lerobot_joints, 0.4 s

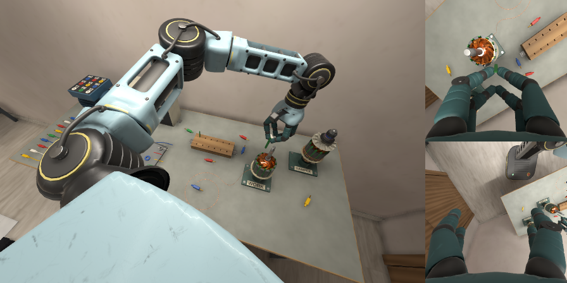R joints 24 145 4 91 -33 115 94, 273 -389 589, 0 0 -100, 0 100 0, 112, tips 19 -66 131, 19 66 131, -19 66 131, -19 -66 131. L joints 102 26 -106 82 -72 88 131, 491 113 223, -16 3 -99, 20 98 0, 2, tips 18 8 131, 19 -10 131, -19 -6 131, -19 5 130. Torso joints 774. Base. Head 42 54. Camera 107 48 645, 43 40 -81, 67 -74 0
{"right_j1.pos": 23.9, "right_j2.pos": 144.8, "right_j3.pos": 4.0, "right_j4.pos": 91.1, "right_j5.pos": -33.3, "right_j6.pos": 115.2, "right_j7.pos": 94.3, "right_grip.pos": 100, "right_thumb_x.pos": 18.6, "right_thumb_y.pos": -65.8, "right_thumb_z.pos": 131.2, "right_index_x.pos": 18.6, "right_index_y.pos": 65.7, "right_index_z.pos": 131.2, "right_middle_x.pos": -18.6, "right_middle_y.pos": 65.7, "right_middle_z.pos": 131.2, "right_ring_x.pos": -18.6, "right_ring_y.pos": -65.7, "right_ring_z.pos": 131.2, "left_j1.pos": 101.6, "left_j2.pos": 26.2, "left_j3.pos": -106.4, "left_j4.pos": 82.3, "left_j5.pos": -71.6, "left_j6.pos": 87.5, "left_j7.pos": 131.3, "left_grip.pos": 2, "left_thumb_x.pos": 18.5, "left_thumb_y.pos": 8.4, "left_thumb_z.pos": 130.9, "left_index_x.pos": 18.6, "left_index_y.pos": -9.8, "left_index_z.pos": 131.2, "left_middle_x.pos": -18.6, "left_middle_y.pos": -6.5, "left_middle_z.pos": 130.5, "left_ring_x.pos": -18.6, "left_ring_y.pos": 5.1, "left_ring_z.pos": 130.4, "t1.pos": 774.0, "forward.pos": 0.0, "left.pos": 0.0, "turn_left.pos": 0.0, "pan.pos": 42.1, "tilt.pos": 54.0}

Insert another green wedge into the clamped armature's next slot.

{"right_j1.pos": 24.0, "right_j2.pos": 144.8, "right_j3.pos": 4.0, "right_j4.pos": 91.1, "right_j5.pos": -33.3, "right_j6.pos": 115.2, "right_j7.pos": 94.3, "right_grip.pos": 100, "right_thumb_x.pos": 18.6, "right_thumb_y.pos": -65.8, "right_thumb_z.pos": 131.2, "right_index_x.pos": 18.6, "right_index_y.pos": 65.7, "right_index_z.pos": 131.2, "right_middle_x.pos": -18.6, "right_middle_y.pos": 65.7, "right_middle_z.pos": 131.2, "right_ring_x.pos": -18.6, "right_ring_y.pos": -65.7, "right_ring_z.pos": 131.2, "left_j1.pos": 100.0, "left_j2.pos": 21.7, "left_j3.pos": -106.2, "left_j4.pos": 79.5, "left_j5.pos": -71.0, "left_j6.pos": 85.5, "left_j7.pos": 138.9, "left_grip.pos": 0, "left_thumb_x.pos": 18.5, "left_thumb_y.pos": 0.3, "left_thumb_z.pos": 127.4, "left_index_x.pos": 18.6, "left_index_y.pos": 2.4, "left_index_z.pos": 125.6, "left_middle_x.pos": -18.6, "left_middle_y.pos": 3.5, "left_middle_z.pos": 125.7, "left_ring_x.pos": -18.6, "left_ring_y.pos": -5.2, "left_ring_z.pos": 126.0, "t1.pos": 774.0, "forward.pos": 0.0, "left.pos": -0.1, "turn_left.pos": 0.0, "pan.pos": 42.0, "tilt.pos": 54.0}
